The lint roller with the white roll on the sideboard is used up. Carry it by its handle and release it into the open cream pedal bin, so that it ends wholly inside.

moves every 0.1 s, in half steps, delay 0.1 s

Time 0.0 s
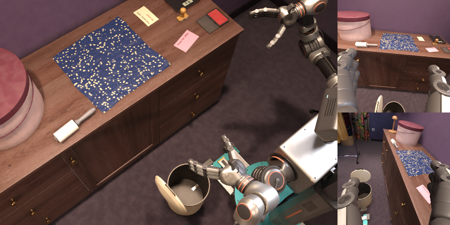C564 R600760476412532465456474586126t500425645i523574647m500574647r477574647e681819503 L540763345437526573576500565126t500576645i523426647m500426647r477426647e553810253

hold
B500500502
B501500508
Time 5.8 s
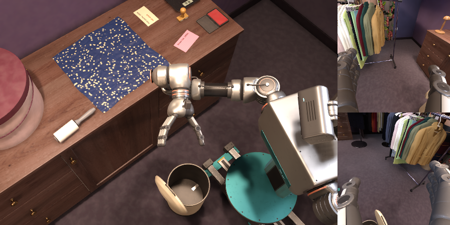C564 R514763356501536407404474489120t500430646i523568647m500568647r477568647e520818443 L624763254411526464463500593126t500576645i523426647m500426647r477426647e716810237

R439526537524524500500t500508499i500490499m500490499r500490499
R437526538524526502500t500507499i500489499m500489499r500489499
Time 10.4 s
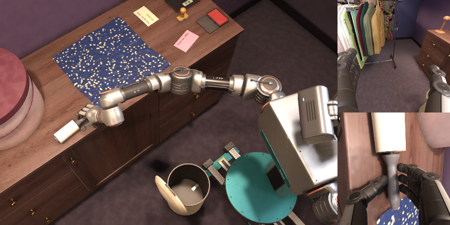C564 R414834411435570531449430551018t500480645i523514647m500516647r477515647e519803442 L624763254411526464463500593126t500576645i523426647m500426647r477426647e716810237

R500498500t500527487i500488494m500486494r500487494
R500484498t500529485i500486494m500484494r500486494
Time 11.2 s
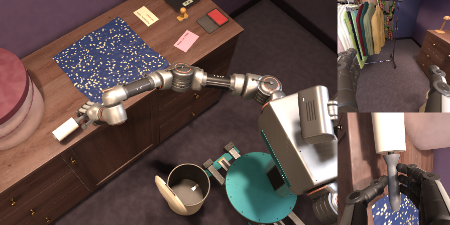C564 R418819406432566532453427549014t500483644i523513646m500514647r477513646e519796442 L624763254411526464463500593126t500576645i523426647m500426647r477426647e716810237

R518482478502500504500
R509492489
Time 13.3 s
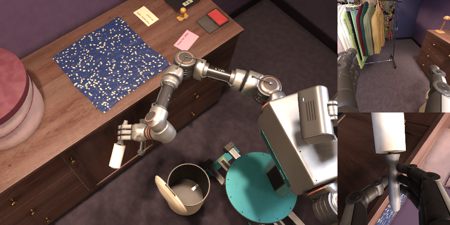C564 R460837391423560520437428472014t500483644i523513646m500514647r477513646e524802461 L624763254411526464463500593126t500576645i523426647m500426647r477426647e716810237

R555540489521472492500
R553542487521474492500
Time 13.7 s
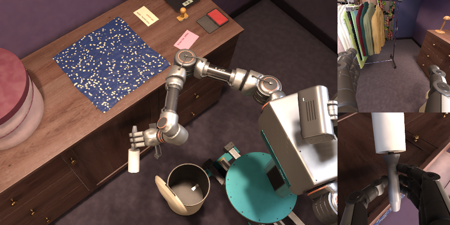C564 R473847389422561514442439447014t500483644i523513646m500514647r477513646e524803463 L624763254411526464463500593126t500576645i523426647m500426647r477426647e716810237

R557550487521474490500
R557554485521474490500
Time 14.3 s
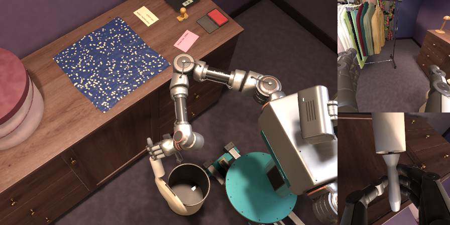C564 R492867383426567507458462418014t500483644i523513646m500514647r477513646e523809460 L624763254411526464463500593126t500576645i523426647m500426647r477426647e716810237

R561578483521476486500
R557582481521476484500
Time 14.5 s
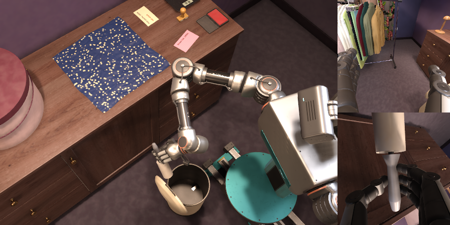C564 R499875381429570506464471411014t500483644i523513646m500514647r477513646e522812456 L624763254411526464463500593126t500576645i523426647m500426647r477426647e716810237

R555584481519478482500
R553586481515480483500e499546470
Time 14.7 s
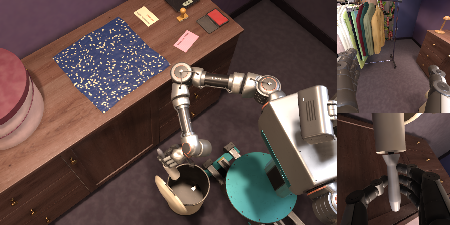C564 R505885379433574506470480407014t500483644i523513646m500514647r477513646e521816452 L624763254411526464463500593126t500576645i523426647m500426647r477426647e716810237

R549588482513480483500
R545592484513480483500r500487495
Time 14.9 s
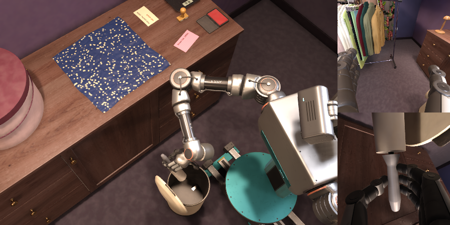C564 R511895377437578505476487404014t500483644i523513646m500514646r477513646e522821449 L624763254411526464463500593126t500576645i523426647m500426647r477426647e716810236

R541592484511482483500
R537594485509482483500
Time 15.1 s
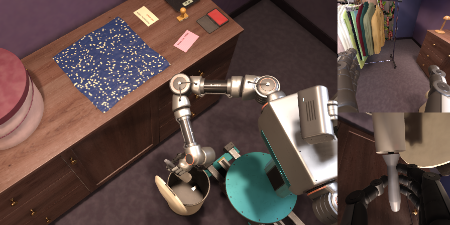C564 R516905375442581504483493402014t500483644i523513646m500514647r477513646e522826445 L624763254411526464463500593126t500576645i523426647m500426647r477426647e716810236

R533596485507482483500e506534471
R531596485505484484500e503526466
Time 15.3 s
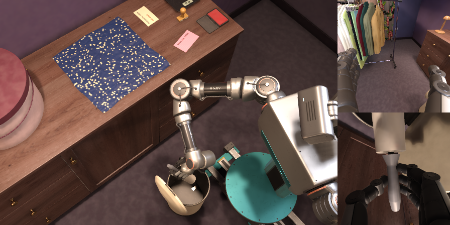C564 R519917374446584503489497401014t500483644i523513646m500514647r477513646e523830442 L624763254411526464463500593126t500576645i523426647m500426647r477426647e716810237

R527598488503484484500e507530467
R523598488501488486500e507528463
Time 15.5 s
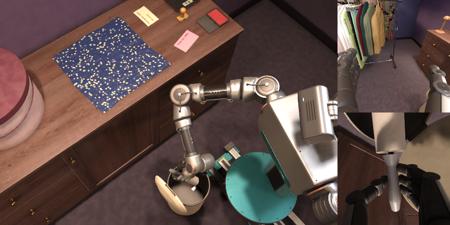C564 R523928372451587501495499400014t500483644i523513646m500514647r477513646e523834438 L624763254411526464463500593126t500576645i523426647m500426647r477426647e716810237

R519600490499494488500e511536465
R515600491495498490500
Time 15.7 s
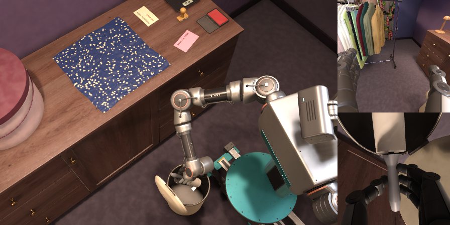C564 R525939371455589500497499400014t500483644i523513646m500514647r477513646e525838433 L624763254411526464463500593126t500576645i523426647m500426647r477426647e716810237

R513602493493502491500
R512602495493504493500
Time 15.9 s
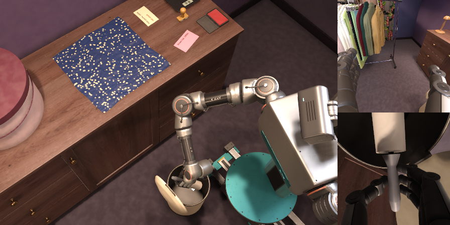C564 R526951370458591498496497400014t500483644i523513646m500514647r477513646e527844431 L624763254411526464463500593126t500576645i523426647m500426647r477426647e716810237

R508602497493506495500
R506600495493506495500
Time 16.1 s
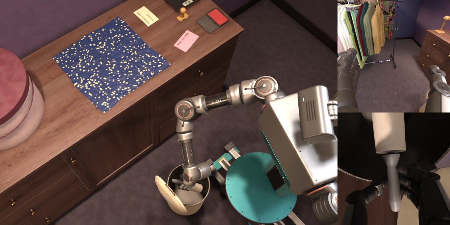C564 R527962369460592497494495400014t500483644i523513646m500514647r477513646e531851428 L624763254411526464463500593126t500576645i523426647m500426647r477426647e716810237

R504596498
R502588500498502498500
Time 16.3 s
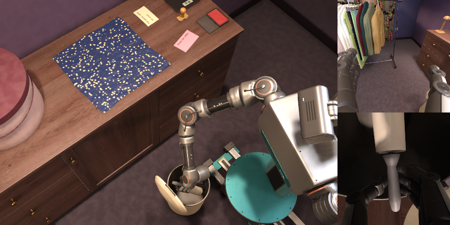C564 R528973369461592497492494400014t500483644i523513646m500514647r477513646e536858425 L624763254411526464463500593126t500576645i523426647m500426647r477426647e716810237

R502578500498502498500
R500564500e529530465
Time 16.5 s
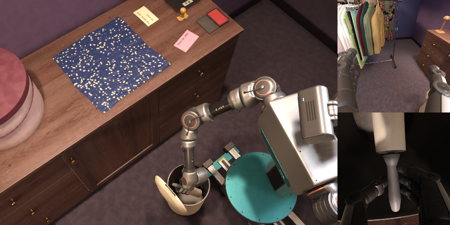C564 R528983369462592497491493401014t500483644i523513646m500514647r477513646e540863422 L624763254411526464463500593126t500576645i523426647m500426647r477426647e716810237

R498552502t500521490i500489496m500487495r500490497e525522466
R498538500t500507497i500496499m500496499r500497499
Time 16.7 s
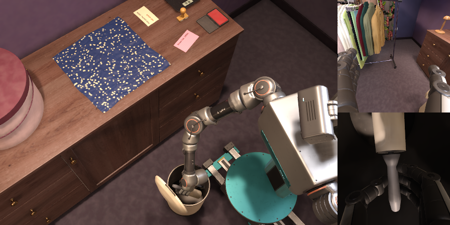C564 R528989369462592497492493401014t500483644i523513646m500514647r477513646e543866418 L624763254411526464463500593126t500576645i523426647m500426647r477426647e716810237

R500528502t500499500i500501500m500501500r500501500
R500514500t500499500i500501500m500501500r500501500
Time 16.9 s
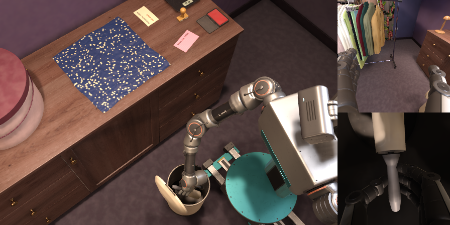C564 R528992369462592497492493401016t500482644i523514647m500515647r477514646e545868416 L624763254411526464463500593126t500576645i523426647m500426647r477426647e716810237

Rt500498500i500502500m500502500r500502500
Rt500498500i500503500m500502500r500503500
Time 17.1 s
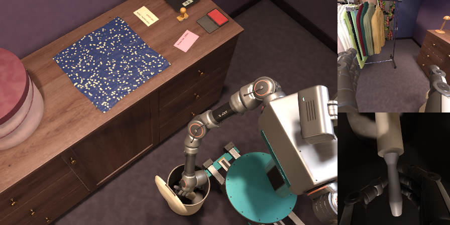C564 R528993369462592496492493401019t500481645i523515646m500517647r477515646e546868416 L624763254411526464463500593126t500576645i523426647m500426647r477426647e716810237

Rt500494500i500508500m500506499r500507500
Rt500489500i500512500m500511499r500512500
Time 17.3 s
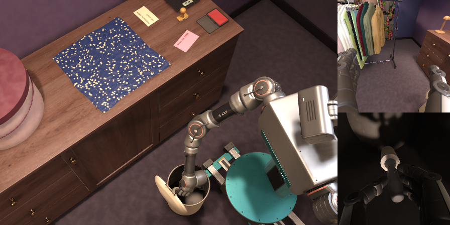C564 R528992369462592496492493401022t500479645i523517646m500519647r477517646e545868416 L624763254411526464463500593126t500576645i523426647m500426647r477426647e716810237

Rt500494500i500507500m500506499r500507500
Rt500498500m500502500
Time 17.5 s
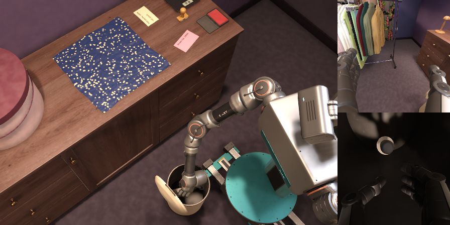C564 R528992369462592496492493401034t500473645i523524647m500525646r477524646e545868416 L624763254411526464463500593126t500576645i523426647m500426647r477426647e716810237

Rt500499500i500502500m500501500r500502500
R502486502t500494500i500507500m500506500r500507500
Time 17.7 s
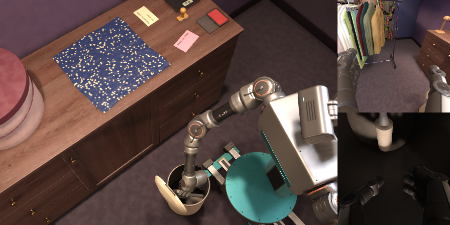C564 R528992369462592496492493401034t500473645i523524647m500525646r477524646e545868416 L624763254411526464463500593126t500576645i523426647m500426647r477426647e716810237

R506466501t500493500i500508500m500507500r500508500
R512442503i500506500
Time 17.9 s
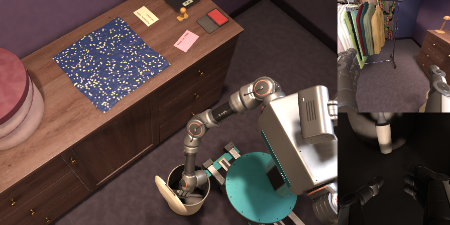C564 R528989370462592496492493401042t500470645i523529647m500529646r477529646e543866418 L624763254411526464463500593126t500576645i523426647m500426647r477426647e716810237

R521420506r500503500
R525408510
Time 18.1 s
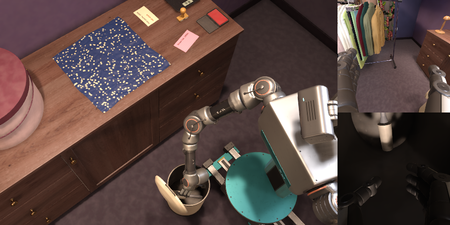C564 R531980370462592496492492401047t500467645i523532647m500531646r477532646e538860422 L624763254411526464463500593126t500576645i523426647m500426647r477426647e716810237

R529404511m500501500
R533402511t500494500i500506500m500506500r500506500
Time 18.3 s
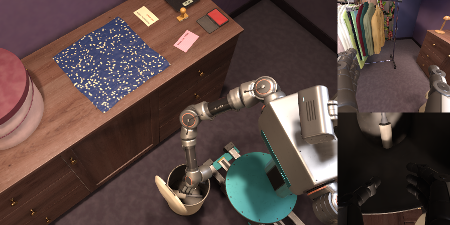C564 R534969371462592496492492401047t500466645i523532647m500532646r477532646e533854426 L624763254410526464463500593126t500576645i523426647m500426647r477426647e716810237

R535402513500502504500t500488500i500512500m500512500r500512500e473456531
R535404515501500506500t500483500i500516500m500517500r500516500e478462528
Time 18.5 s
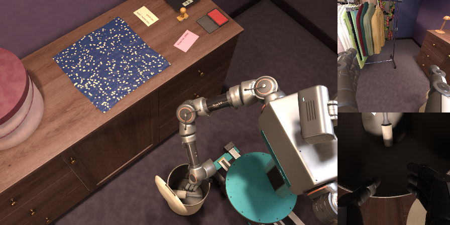C564 R538958373461592496491492401056t500463645i523536647m500536646r477536647e530849430 L624763254410526464463500593126t500576645i523426647m500426647r477426647e716810237

R535404515501500506500t500481500i500518500m500519500r500518500
R533408513501500506500t500481500i500519500m500519500r500519500
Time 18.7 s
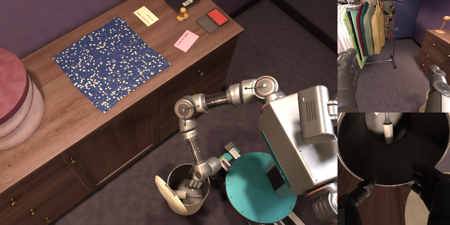C564 R542947374459591495492491401077t500453645i523547647m500547647r477547647e528844432 L624763254411526464463500593126t500576645i523426647m500426647r477426647e716810237

R531412513501500506500t500483500i500519500m500517500r500517500
R527422514501502506500t500480500i500519500m500514501r500515501
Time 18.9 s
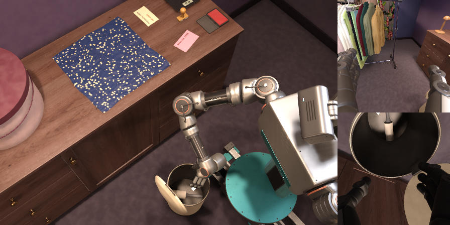C564 R545938376457590495492491401098t500442645i523558647m500558647r477558647e526840434 L624763254411526464463500593126t500576645i523426647m500426647r477426647e716810237

R521434512t500482500i500516500m500512501r500513501
R515448509502500504500i500509499m500508500r500508500
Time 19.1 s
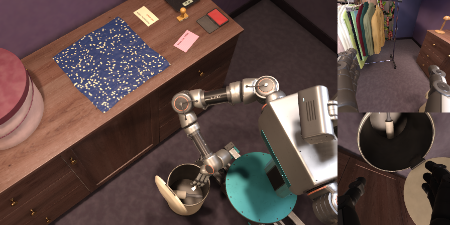C564 R548930377456589495492490401118t500431646i523570647m500567647r477567648e524837434 L624763254411526464463500593126t500576645i523426647m500426647r477426647e716810237

R510460505m500507499r500507499
R506476503
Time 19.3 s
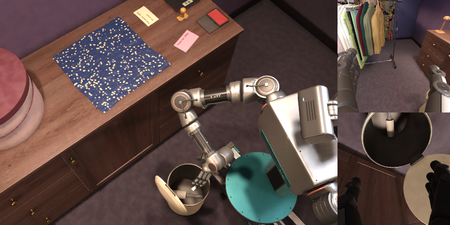C564 R549925378455589496492491401126t500425645i523573647m500571647r477571647e524835434 L624763254411526464463500593126t500576645i523426647m500426647r477426647e716810237

Ri500501500
hold
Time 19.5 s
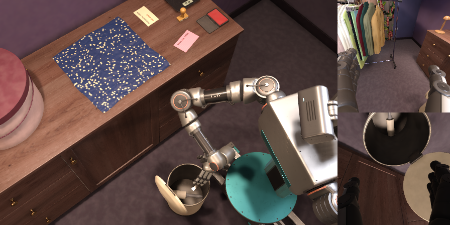C564 R549924378454589496492491401126t500425645i523574646m500573647r477574647e523834434 L624763254411526464463500593126t500576645i523426647m500426647r477426647e716810237

hold
hold
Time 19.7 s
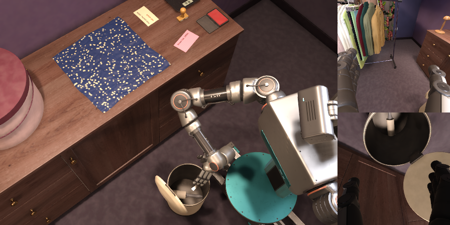C564 R549924378454589496492491401126t500424645i523574647m500574647r477574647e523834434 L624763254411526464463500593126t500576645i523426647m500426647r477426647e716810237

hold
hold
